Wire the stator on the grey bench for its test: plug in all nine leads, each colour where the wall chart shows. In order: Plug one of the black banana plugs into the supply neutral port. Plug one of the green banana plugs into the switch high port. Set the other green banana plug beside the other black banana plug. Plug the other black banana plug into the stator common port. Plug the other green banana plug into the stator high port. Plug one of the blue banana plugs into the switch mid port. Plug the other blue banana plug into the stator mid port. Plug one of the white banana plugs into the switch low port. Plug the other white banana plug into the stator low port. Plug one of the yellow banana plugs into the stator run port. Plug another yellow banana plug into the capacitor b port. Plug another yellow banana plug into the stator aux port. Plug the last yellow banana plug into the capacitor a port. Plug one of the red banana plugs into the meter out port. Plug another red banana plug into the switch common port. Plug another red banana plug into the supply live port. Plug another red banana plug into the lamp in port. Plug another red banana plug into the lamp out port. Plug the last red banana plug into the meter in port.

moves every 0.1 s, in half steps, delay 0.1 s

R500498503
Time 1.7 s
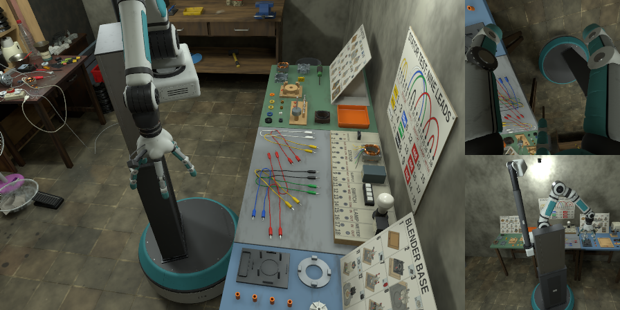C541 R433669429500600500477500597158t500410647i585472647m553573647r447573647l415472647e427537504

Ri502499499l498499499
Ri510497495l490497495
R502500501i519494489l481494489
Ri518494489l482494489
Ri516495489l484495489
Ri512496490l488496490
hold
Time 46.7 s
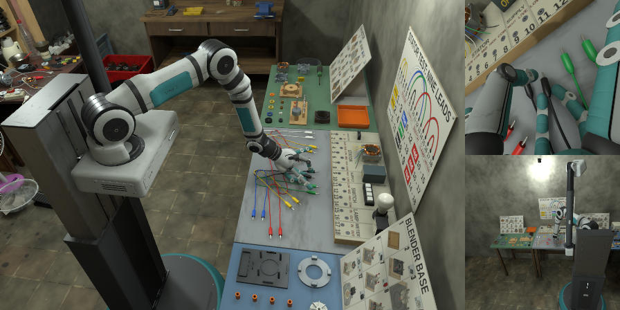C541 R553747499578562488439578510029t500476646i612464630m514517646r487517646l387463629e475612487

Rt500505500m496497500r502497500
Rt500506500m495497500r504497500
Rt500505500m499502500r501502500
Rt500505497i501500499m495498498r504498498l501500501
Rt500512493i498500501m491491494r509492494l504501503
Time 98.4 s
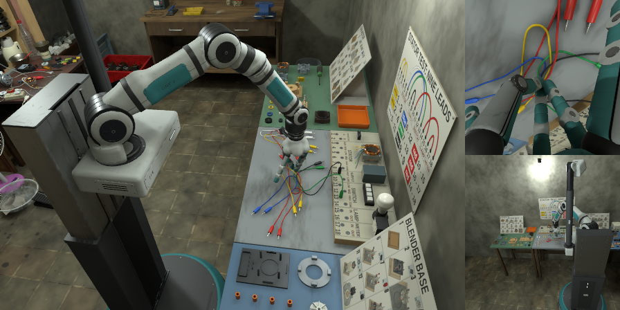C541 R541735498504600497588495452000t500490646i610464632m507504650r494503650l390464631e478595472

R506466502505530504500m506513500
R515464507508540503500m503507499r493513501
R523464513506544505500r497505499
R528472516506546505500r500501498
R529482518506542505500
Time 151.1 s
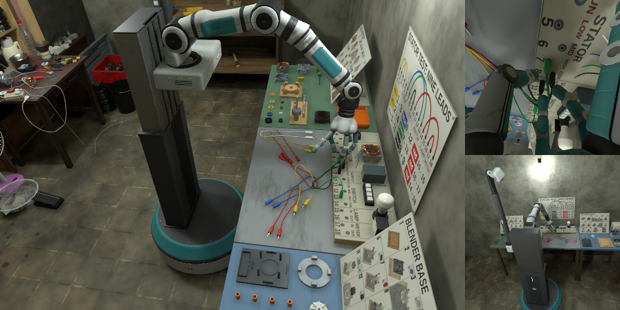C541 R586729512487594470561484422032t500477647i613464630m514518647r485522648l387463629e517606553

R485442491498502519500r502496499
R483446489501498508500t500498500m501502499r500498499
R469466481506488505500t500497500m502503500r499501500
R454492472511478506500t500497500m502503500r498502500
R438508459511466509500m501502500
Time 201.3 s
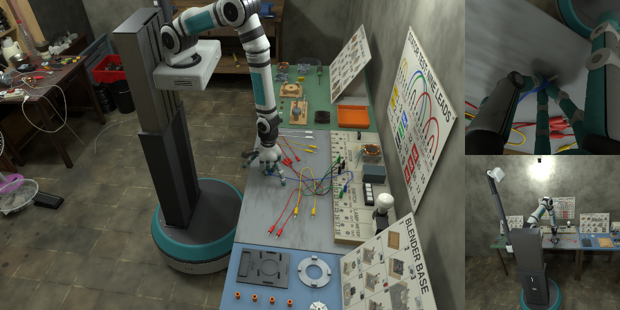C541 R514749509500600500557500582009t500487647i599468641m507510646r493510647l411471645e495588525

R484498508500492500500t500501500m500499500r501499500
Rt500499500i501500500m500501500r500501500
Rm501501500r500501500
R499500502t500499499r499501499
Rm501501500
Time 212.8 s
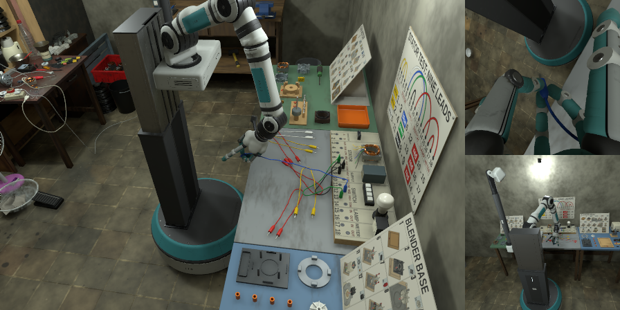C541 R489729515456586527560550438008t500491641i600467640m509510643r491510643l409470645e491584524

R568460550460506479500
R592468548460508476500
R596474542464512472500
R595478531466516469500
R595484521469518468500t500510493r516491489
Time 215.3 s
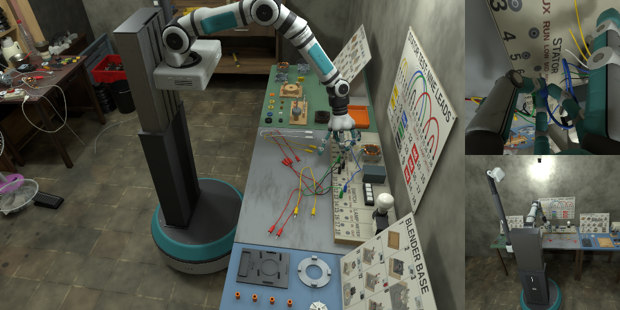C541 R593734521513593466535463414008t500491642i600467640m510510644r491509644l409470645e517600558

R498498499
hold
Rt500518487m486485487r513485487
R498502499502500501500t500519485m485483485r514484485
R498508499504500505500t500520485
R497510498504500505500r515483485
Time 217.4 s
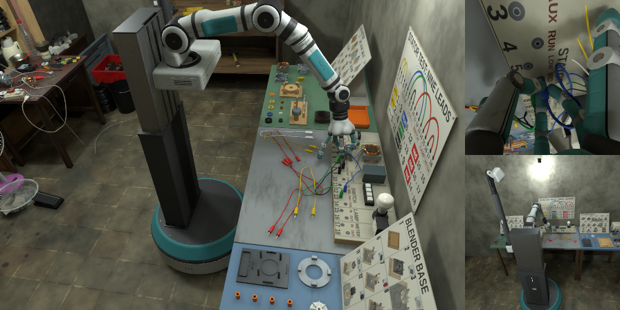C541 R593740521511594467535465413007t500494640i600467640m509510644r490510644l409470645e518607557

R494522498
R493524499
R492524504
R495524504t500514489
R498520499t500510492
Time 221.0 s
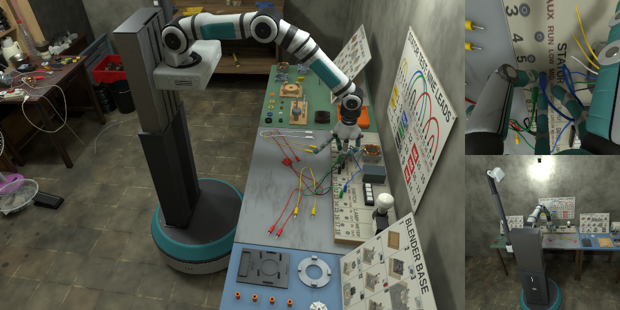C541 R593736519500600500537500407029t500477647i613463629m513518647r487519647l391465633e516611547

hold
R499502502502502501500
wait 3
Rt500502500m499499500r501498500
Rt500505500m497496500r503496500
Rt500505500r503496500
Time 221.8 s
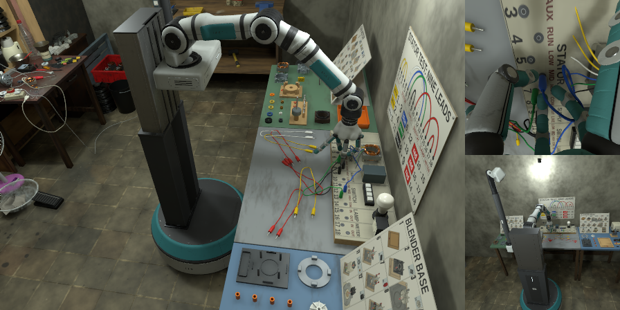C541 R593737519500600500536500407028t500478647i613463629m512518647r487518647l391465633e516612547

Rt500505500m497496500r503496500
Rt500505500m497495500r503495500
Rt500505500r503495500
Rt500505500m497495500r504495500
Rt500505500m497495500r504495500
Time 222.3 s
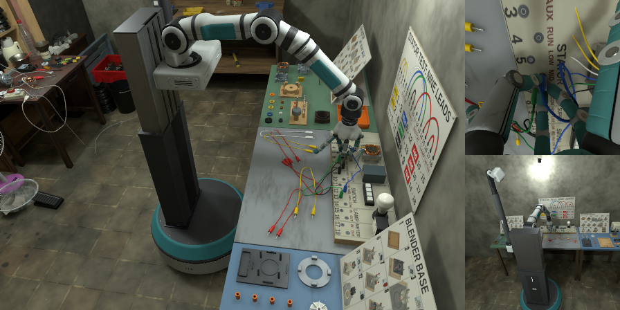C541 R593737519500600500536500407012t500486647i613463629m508511647r491512647l391465633e516612547

Rt500501500m498497500
Rt500510495i499501501m495493495r506492495l497499497
Rt500519489i496502504m490486490r511486490l500500499
Rt500525484i493503506m487482486r514482485l503501502
Ri492503507l505502504
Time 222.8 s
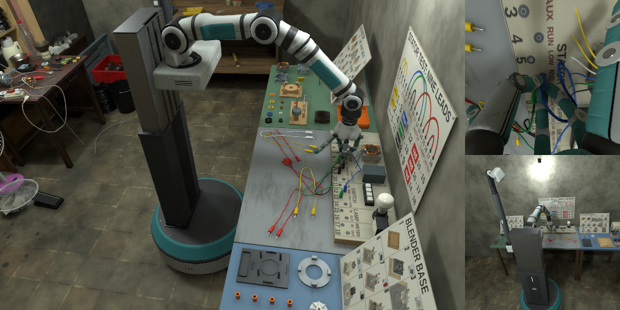C541 R593737519500600500536500407007t500488647i610464632m507509647r493509648l393465634e516612547

Ri493502506l504501503
Ri494502505l502501501
hold
Rl499500499
hold
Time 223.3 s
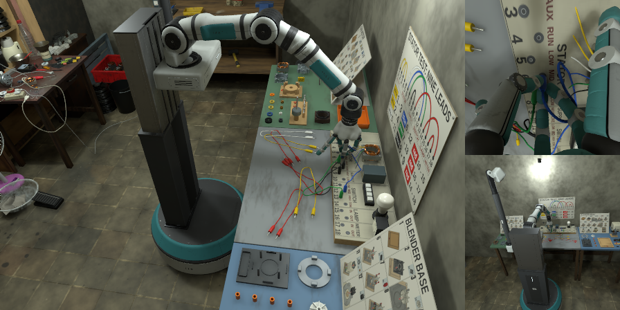C541 R593737519500600500536500407007t500489647i601467639m507509647r493509648l403469642e516612547

R499502502
R499504502
R497506500
R496508502
R497510500
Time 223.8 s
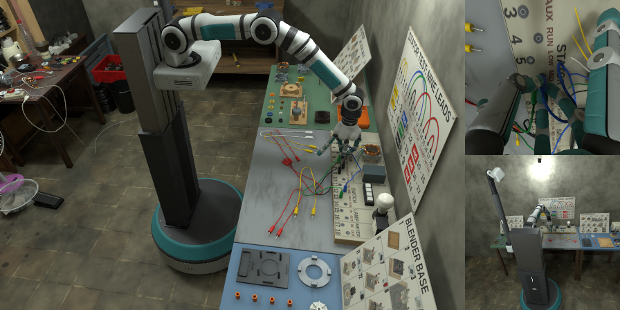C541 R593737519500600500536500407007t500489647i601468640m507509647r493509647l404469643e517613547

R500514500
R498516499
R497516498
R494520498
R493522499
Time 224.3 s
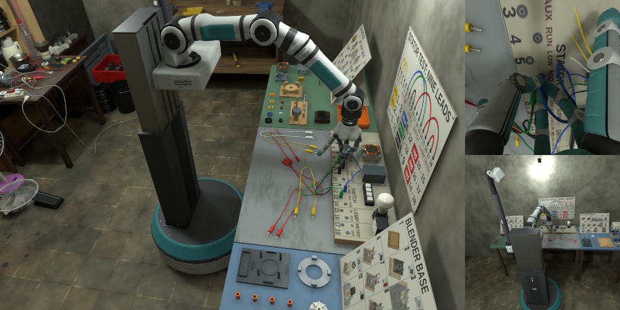C541 R594737519500600500536500407006t500489647i601468640m507509647r493508647l404469643e517614547

R494524501
R496524502
hold
R497518500
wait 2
R497508500t500520487m489486489r511485489
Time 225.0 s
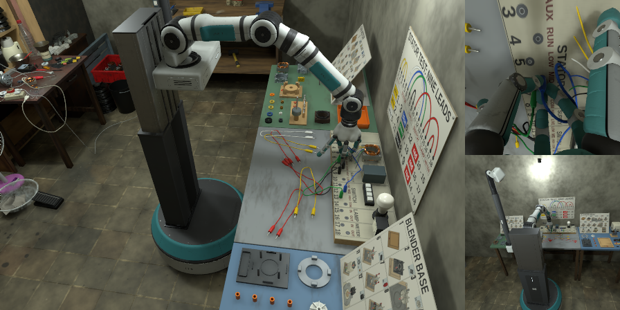C541 R593739519500600500536500407006t500489647i601468640m507509647r493508647l404469643e517615547

R498500499t500508493i504498497m496495494r505495494l493498495
R498500499t500494498i510496491m504505498r497506498l488496491
R498498499t500489500m507509500r494510500l488496491
R497494500t500489500i508498493m507510501r493511500
R497490500t500492501m507510502r495507501
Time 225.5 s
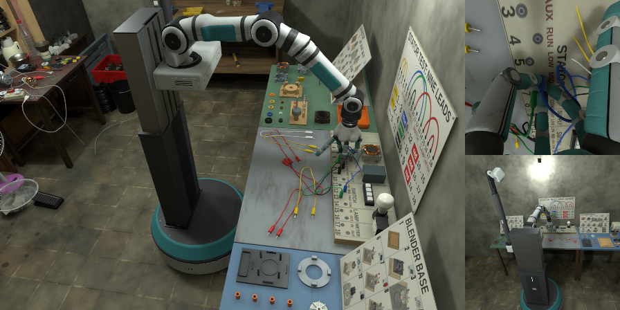C541 R593739519499600500536500407019t500481646i606465635m510513645r490514646l397467637e517614547

R498484499t500498500i506498495m505507501
R498476499i506498495m503505501r500500501l496498497
R498468499497500508500i506498494
R500464500495500516500i503499497l496499497
R497458500492500524500m500501501l495498495
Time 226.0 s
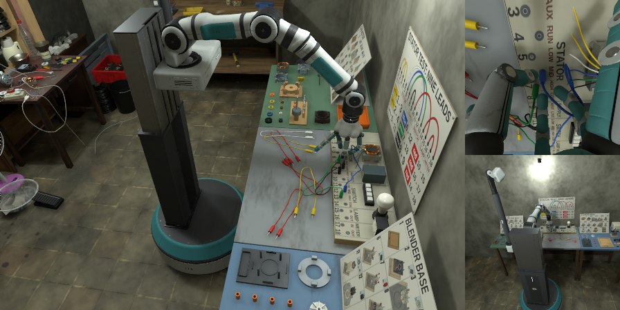C541 R593733519496600499536500407032t500477646i612464630m516521647r487519647l392465634e516611547

R494454498489500527500m499500500l496499496
R490452497492502527500m499499500l497499497
R485450493494502524500m498498500l497499498
R482448494495500514500m498497500
R484448495495498506500t500501501m499498500r501498500l497499497
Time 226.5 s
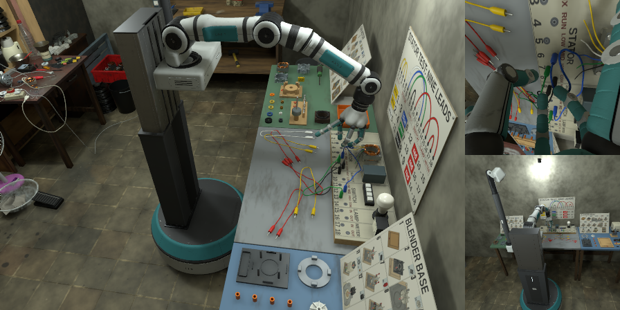C541 R591720518474596492535502406031t500477646i613463629m515521647r487518647l389464631e518617550

R486454499502494501500t500504500m498496499r503496499
R489464504506490499500t500505500m497495499
R483470512507476498500t500504498m497496498r503497498l500500501
R473476522510462497500t500513493i496501504m492490494r507490494l504501504
R465480531514450495500t500501500i501500500m499499500r500499500l501500500
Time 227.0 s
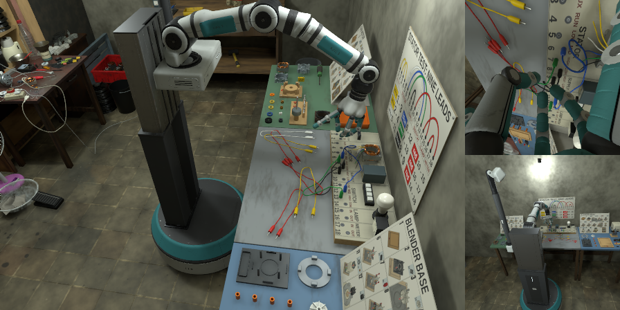C541 R587710520475597491549504413020t500482646i613463629m511515646r490514646l387463629e516604551

R458486538516444495500t500503499i499500501m498498499r501498499l501500500
R454490540516442492500t500508495i498501502m495493496r505494496l501501501
R454494540516440492500t500497502i501500499m502503502r498503502l497499497
R454494540515440494500t500502499i499500500m499498499r502498499l497499498
R454494540513440493500t500491505i502499498m503505504r496506504l495498495
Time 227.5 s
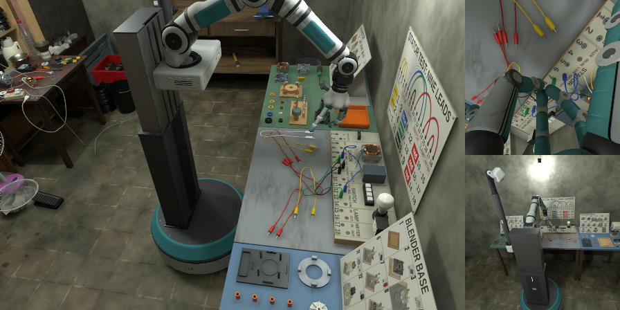C541 R576708530486599494587510452008t500489643i611464631m508510644r492510644l392465633e509583555

R454494540509440492500t500495503i503499497
R455494541509440492500i504499496
R458494538509442492500l499500499
R461494533509450492500i503499497
R468496525508460493500
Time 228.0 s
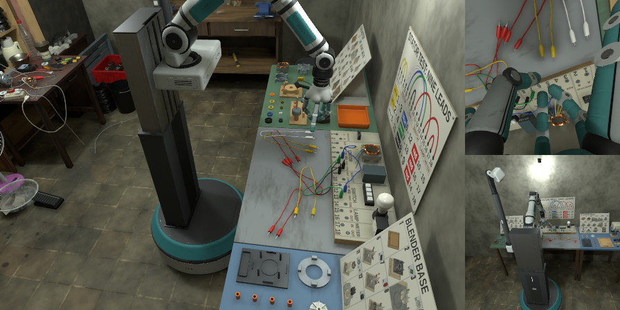C541 R565706542496600498600504506019t500482647i610464632m510514647r490514646l387463629e500570560

R475496519505470494500
R485498509502484497500
hold
hold
R498498499500500500500
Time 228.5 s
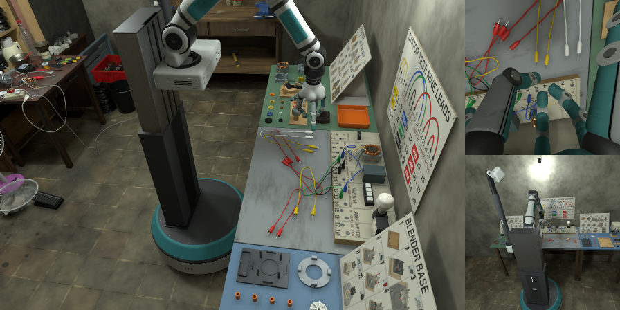C541 R561706545500600500597500525019t500482647i612464630m510514647r490514646l388463629e497566561

B500499501
B500494507
B500483518
B500470530
B501458541
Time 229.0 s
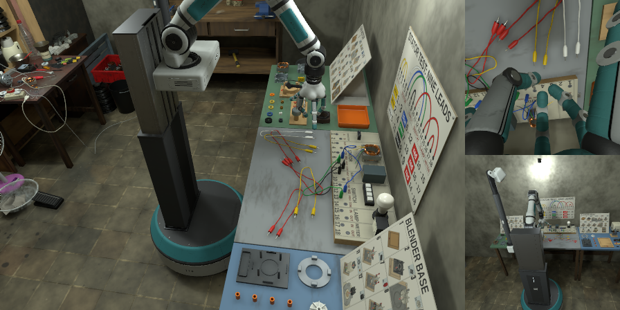C541 R561706547500600500596500529019t500482647i612464630m510514647r490514646l388463629e496566560

B502449551
B502443559
B502439563
B503437565
B503437564
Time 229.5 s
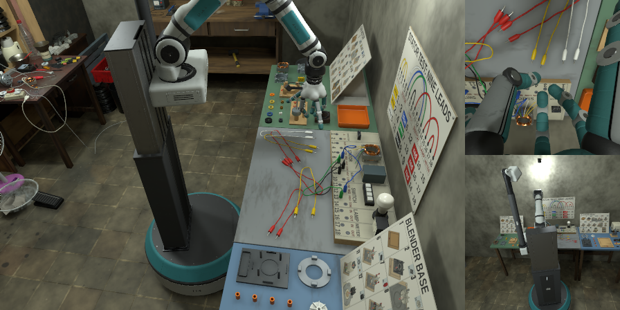C541 R562706547500600500588500548019t500482647i612464630m510514647r490514646l388463629e496566547

B503441560
B502448554
B501456545
B500467535
B500479523
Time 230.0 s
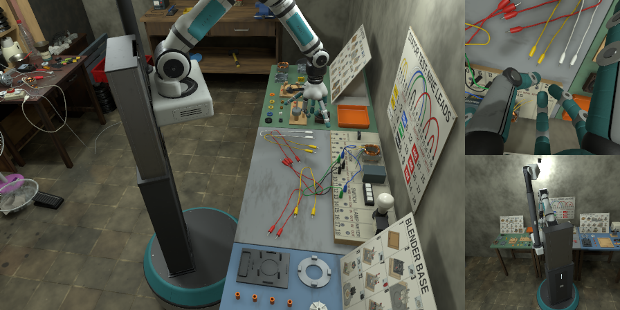C541 R563706547500600500576500565019t500482647i612464630m510514647r490514646l388463629e498566534

B500491510
hold
hold
hold
hold
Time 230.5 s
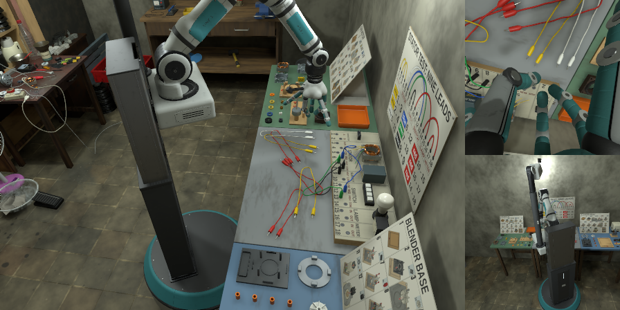C541 R563706549500600500574500567019t500482647i612464630m510514647r490514646l388463629e499566532

hold
hold
hold
R500506503494488501500
R501512508488474503500
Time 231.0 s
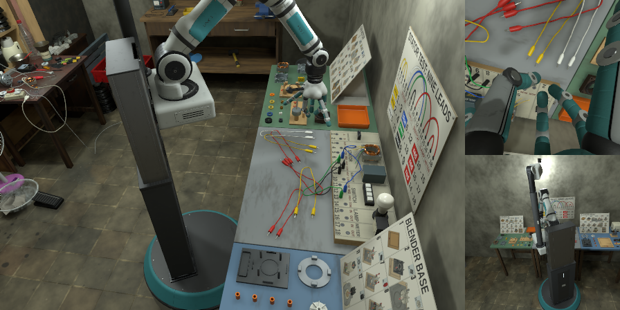C541 R563706548500600499574501568019t500482647i612464630m510514647r490514646l388463629e498566532

R502518514485464506500
R505522516484458511500
R505526516483454512500
R505524516480454512500
R502520514480458510500
